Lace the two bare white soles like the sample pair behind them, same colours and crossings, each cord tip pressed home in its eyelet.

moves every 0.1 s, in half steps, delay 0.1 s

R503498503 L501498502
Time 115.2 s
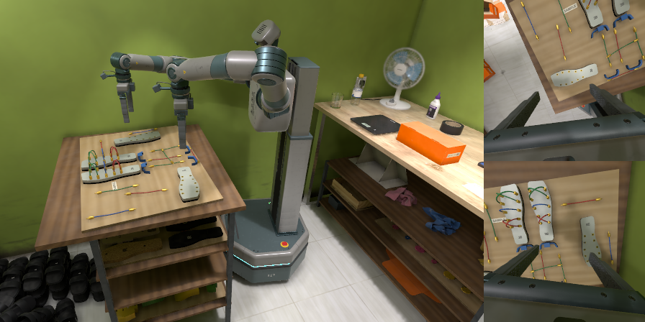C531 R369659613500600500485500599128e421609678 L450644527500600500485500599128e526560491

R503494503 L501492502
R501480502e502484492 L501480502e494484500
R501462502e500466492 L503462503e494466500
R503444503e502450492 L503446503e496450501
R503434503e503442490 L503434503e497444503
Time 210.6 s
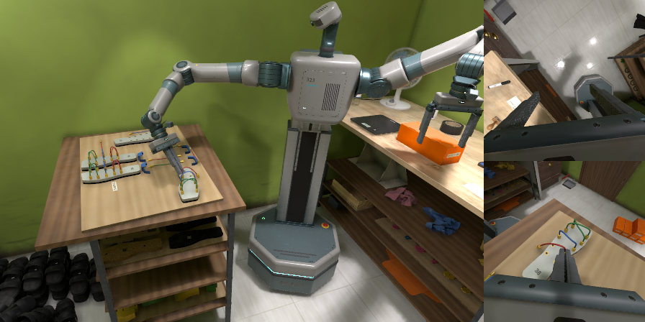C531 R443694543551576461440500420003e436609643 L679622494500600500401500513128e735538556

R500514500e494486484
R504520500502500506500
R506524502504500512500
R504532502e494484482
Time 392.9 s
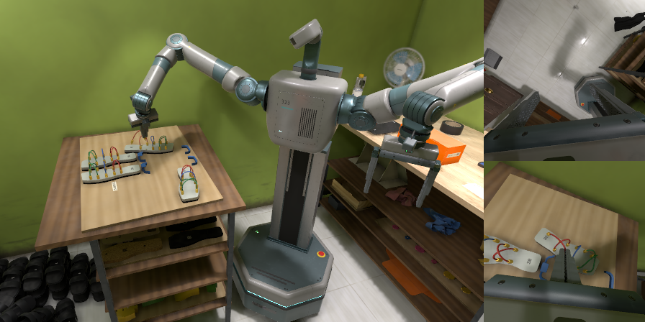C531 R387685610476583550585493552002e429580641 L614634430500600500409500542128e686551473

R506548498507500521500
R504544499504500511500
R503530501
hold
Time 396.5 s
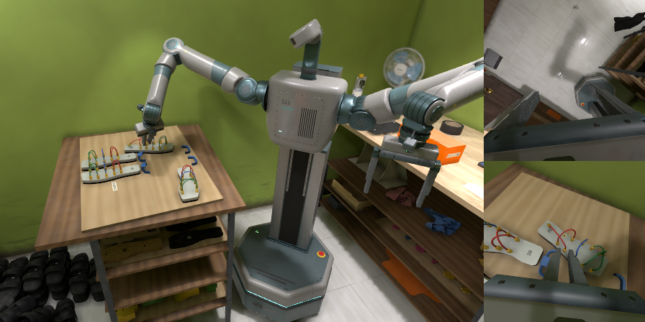C531 R389690607468582547576492564018e427582639 L614634430500600500409500542128e686551473

R501480502503458482500e522466516
R501482502503458484500
R501482502504456486500
R501482502504456486500
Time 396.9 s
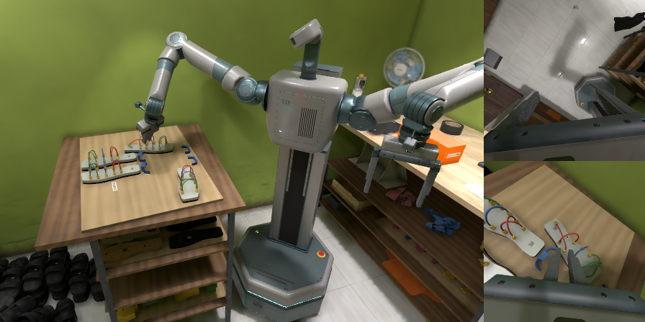C531 R388687607465585540556484581018e431575642 L614634430500600500409500542128e686551473

R499482504504456486500
R498482507505456488500
R498482507505456490500
R498482507505456490500
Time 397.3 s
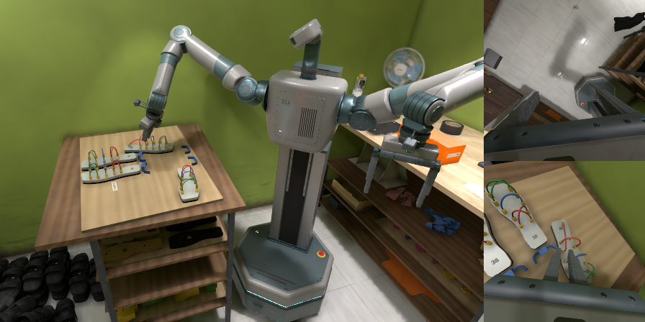C531 R388684607462587533530478593018e436568644 L614635430500600500409500542128e686551473

R498482507505456490500
R498482507506456492500
R496484508506456492500
R497484509508456493500
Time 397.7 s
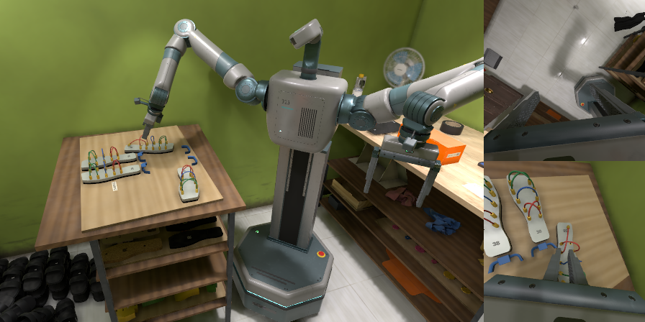C531 R387682609459588525503474596018e441562645 L614635430500600500409500542128e686551473

R495484510508454493500
R495486510509454495500
R495488510507456496500
R495488512508456498500
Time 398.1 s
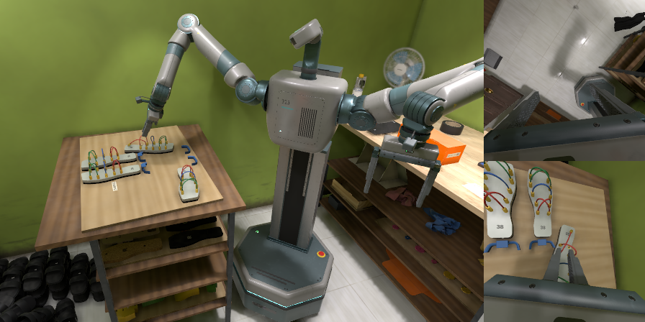C531 R386679610456588518476469592018e445556646 L614635430500600500409500542128e686551473

R494488513508456498500
R494490514510456499500
R492492515510456499500
R492494515511454501500
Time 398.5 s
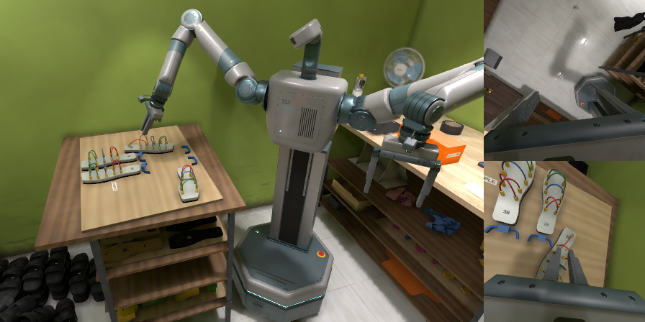C531 R385678612453588511452465580018e449552646 L614635430500600500409500542128e686551473

R492494513509454501500
R492496515509456503500
R492496515509456503500
R492500513512456505500
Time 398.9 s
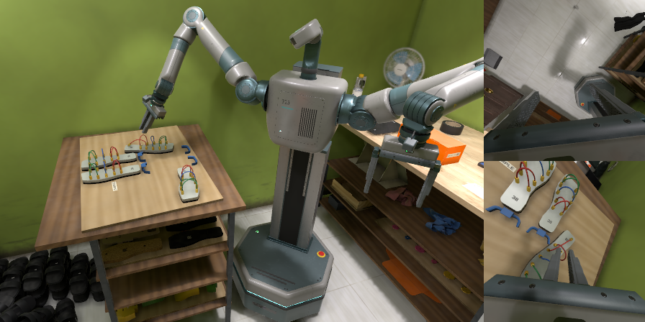C531 R383677615451587503432460562018e452549646 L614635430500600500409500542128e686551473

R492500513512456505500
R492502515513456506500
R492502515513456506500
R492504515513456508500
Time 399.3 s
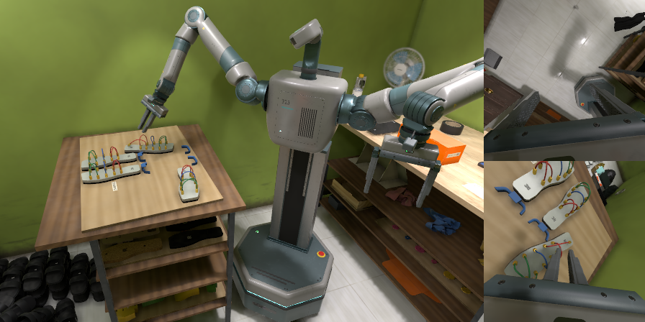C531 R381678617448585495420453538018e454550649 L614635430500600500409500542128e686551473

R492504515513458508500
R492506513512458511500
R492506513512458511500
R494506513514458512500
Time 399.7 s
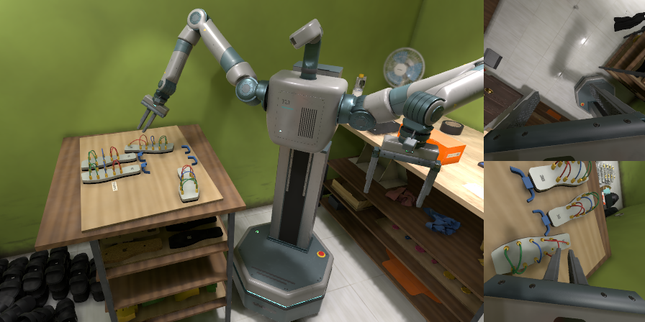C531 R379679619445583488416447512018e456553654 L614635430500600500409500542128e686551473

R495506512514458512500
R494508513514460512500
R494510513514460512500
R494512513513464513500
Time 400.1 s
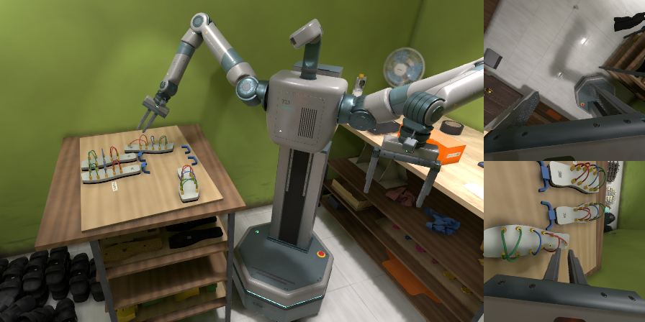C531 R378681621443580481421441486018e459558660 L614635430500600500409500542128e686551473

R492514515510470511500
R492514515507480510500
hold
hold
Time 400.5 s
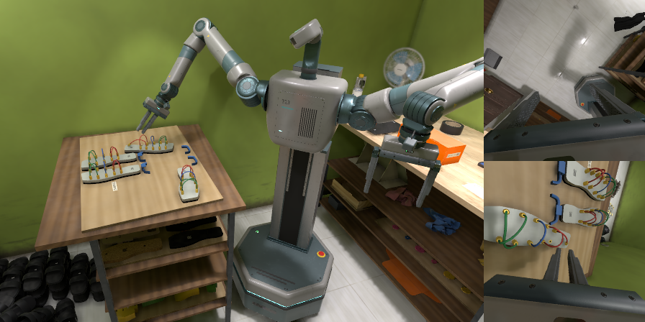C531 R376683623442578477427437472018e461564665 L614634430500600500409500542128e686551473

hold
hold
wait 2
R501496504
hold
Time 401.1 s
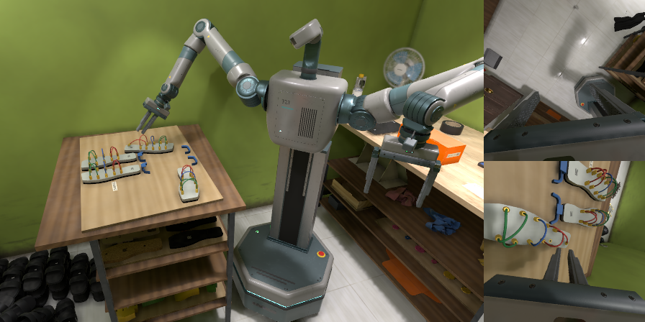C531 R376684623441578477427437472018e461564666 L614635430500600500409500542128e686551473

hold
hold
R479516488505494496500
R458534474510490491500
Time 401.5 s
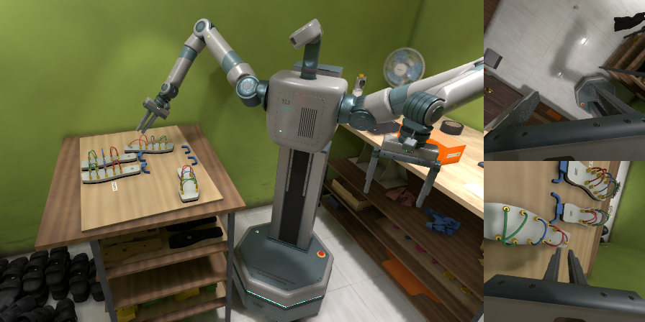C531 R376683623442578477427437472018e459564665 L614635430500600500409500542128e686551473

R447554467510490491500
R451562472508492491500
R463554483
R476536491
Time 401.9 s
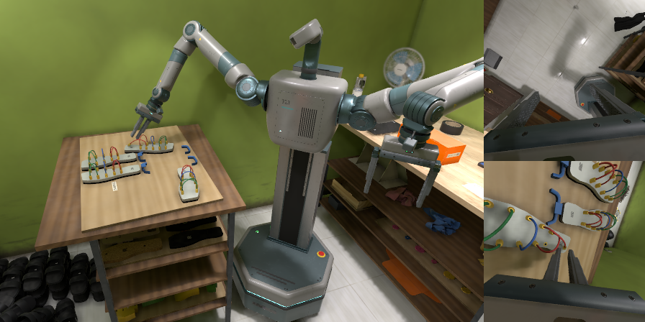C531 R367693618448582478426443464018e445568655 L614635430500600500409500542128e686551473

R489518497
hold
hold
hold
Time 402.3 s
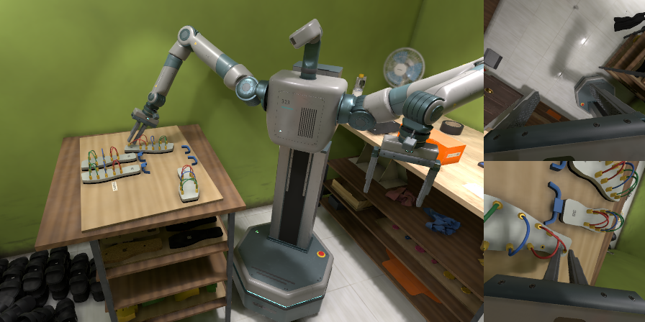C531 R365697618448582478426443464018e443571654 L614634431500600500409500542128e686551473

R502498499500500500482
hold
hold
hold
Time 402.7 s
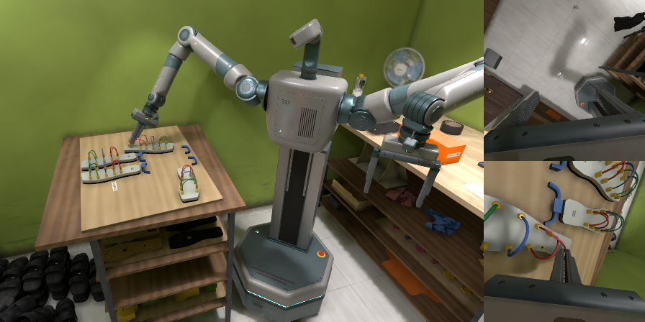C531 R365697617448583478426444464003e443571654 L614634430500600500409500542128e686551473

hold
hold
R505486503499502496500
R509476503497504490500
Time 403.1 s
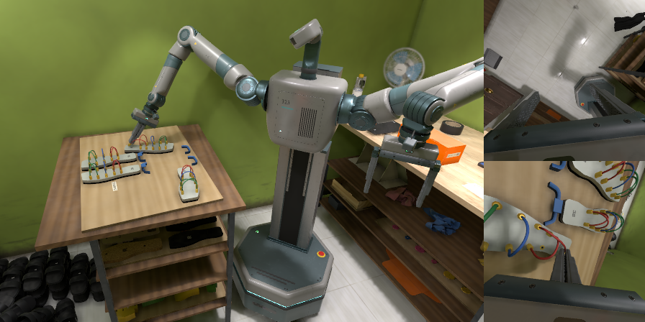C531 R365697617448583478426444464003e443570654 L614634430500600500409500542128e686551473

R514474506494506483500
R517480507489510474500
R520488508486512469500
R519494507484514463500
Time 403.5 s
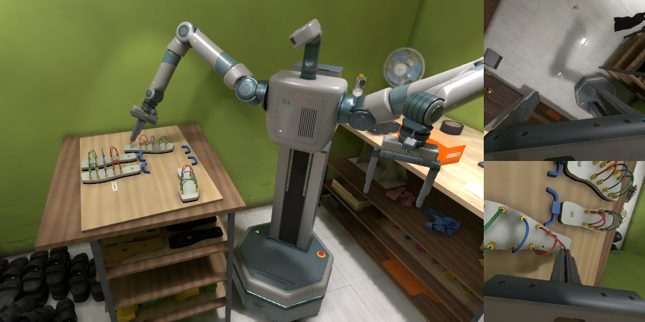C531 R367693618457587477418451470003e441563646 L614635430500600500409500542128e686551473

R521496508482514464500
R521496508481514462500
R524496509479514462500
R522496510479514462500
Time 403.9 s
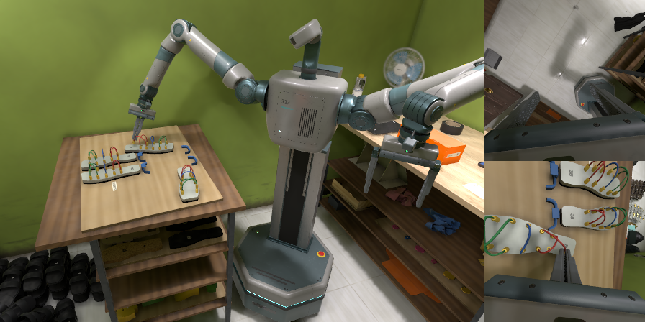C531 R370693619475592470407468482003e436562639 L614635430500600500409500542128e686551473

R522496510480514464500
R522498510478514465500
R522498510479514469500
R521498508481512473500
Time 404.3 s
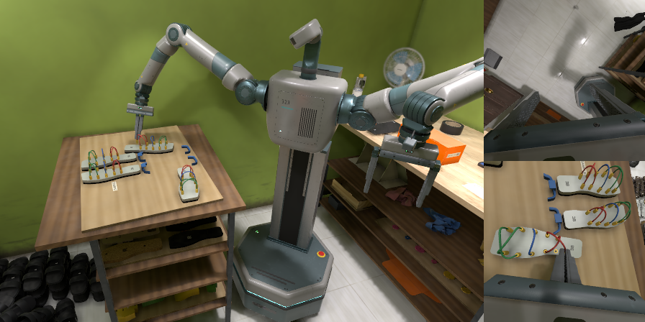C531 R374693621492591460401488493003e432567636 L614634430500600500409500542128e686551473

R521498508484510478500
R519500507488508483500
R514500504493504490500
hold
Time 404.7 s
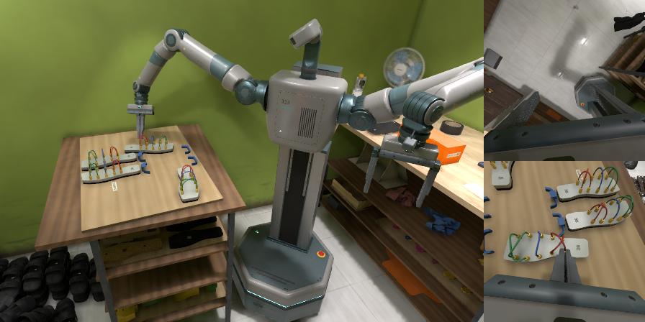C531 R377693622501588452400501500003e430571637 L614634430500600500409500542128e686551473

hold
hold
R503502501
R503508501
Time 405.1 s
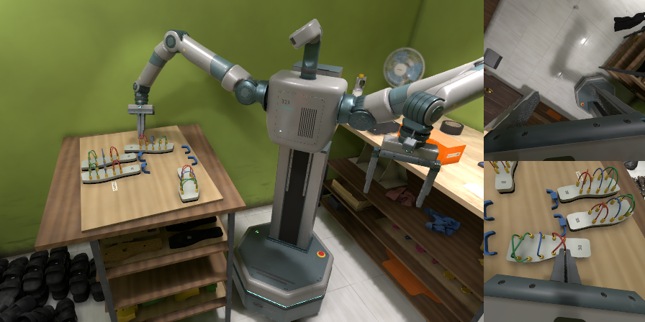C531 R377693622502587451400502500003e430572637 L614634430500600500409500542128e686551473

R501514502
R501516502
R500520500501500497500
R502524499503500497500
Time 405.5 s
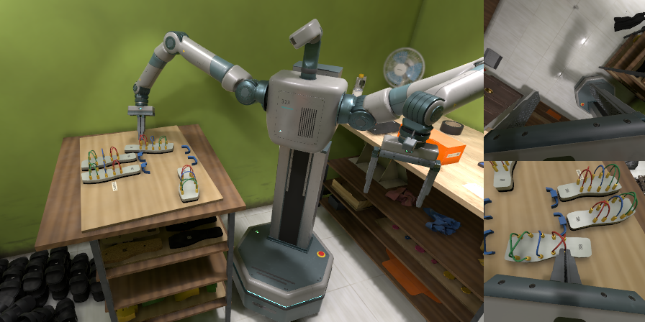C531 R377696622502587451400502500003e429574638 L614634430500600500409500542128e686551473

R504534499505500496500
R504542501
R504542501
R502534499
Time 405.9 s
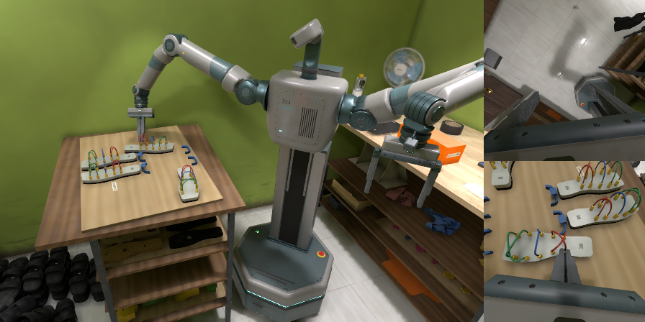C531 R377699622503587451400504500003e428577637 L615635430500600500409500542128e686551473

R500520500
R500508500
R500506500
hold
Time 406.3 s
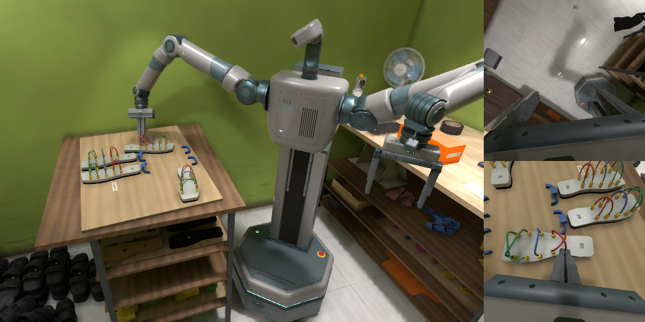C531 R377698622504587452400504499003e428576637 L614635430500600500409500542128e686551473

hold
R503508501
hold
R501508502502502499516
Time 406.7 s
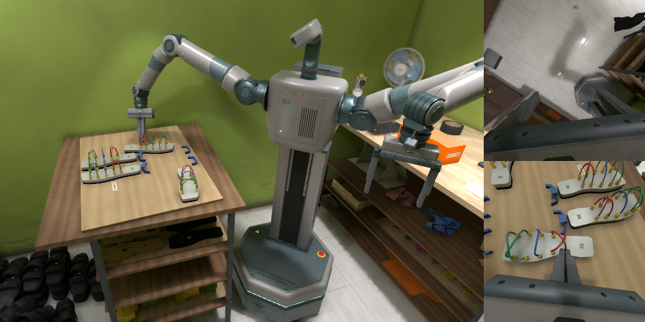C531 R377698622504588452400504499003e428576637 L614635430500600500409500542128e686551473

hold
hold
hold
R505492503
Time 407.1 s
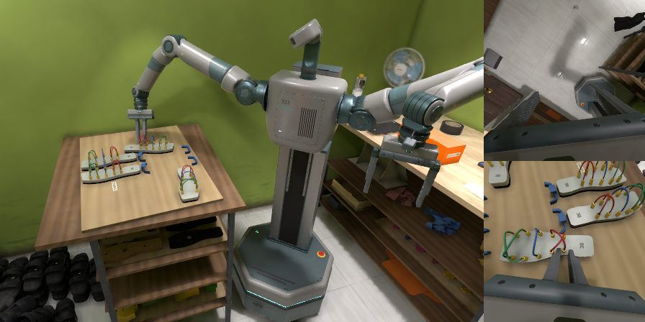C531 R377700622504588453400505500019e427576636 L614634430500600500409500542128e686551473

R503476510
R501456516
R500432521
R500414521
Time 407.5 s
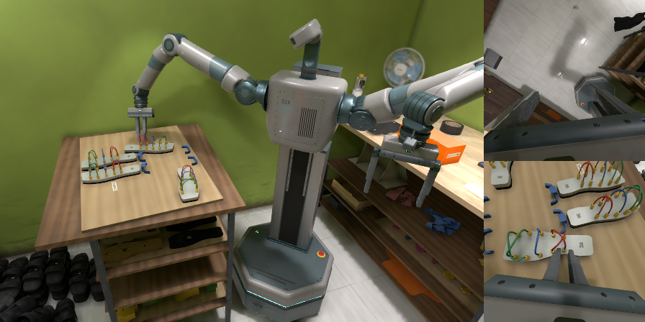C531 R377695624504588453400504500019e429572636 L614634430500600500409500542128e686551473

R501400516
R502398512
R503408510
R502424508
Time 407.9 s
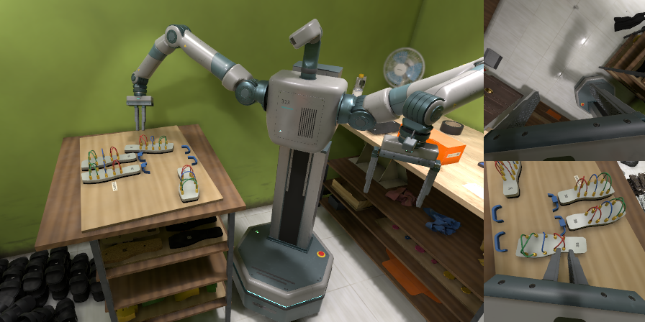C531 R377679626503588453400504501019e434562635 L614634430500600500409500542128e686551473

R502450506
hold
R503492501
hold
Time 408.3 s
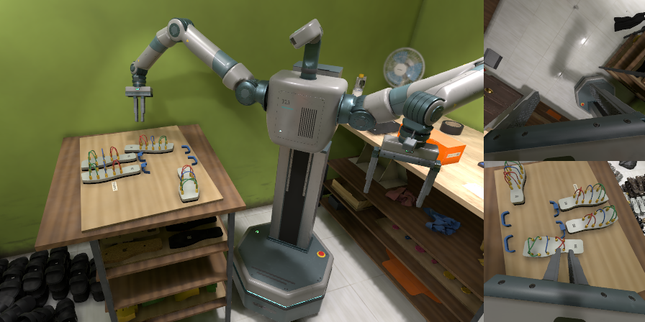C531 R377671627504588453400504500019e436558634 L614634430500600500409500542128e686551473

hold
hold
hold
hold
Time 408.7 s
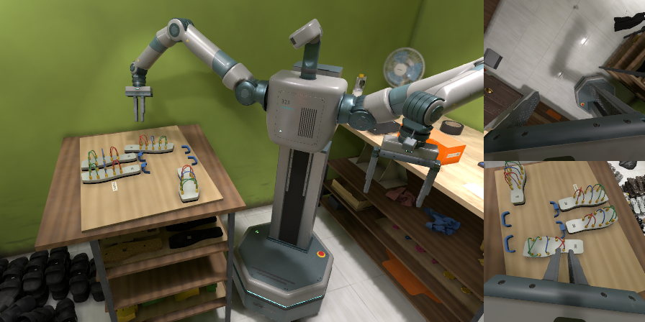C531 R377671627504588453400505500019e436558634 L614634430500600500409500542128e686551473

hold
hold
hold
hold
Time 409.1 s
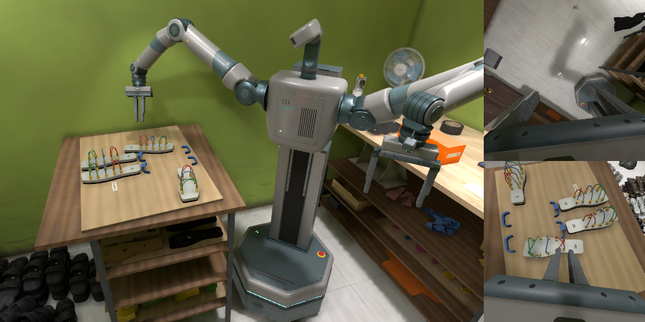C531 R377671627504588453400505500019e436558634 L614634430500600500409500542128e686551473

done
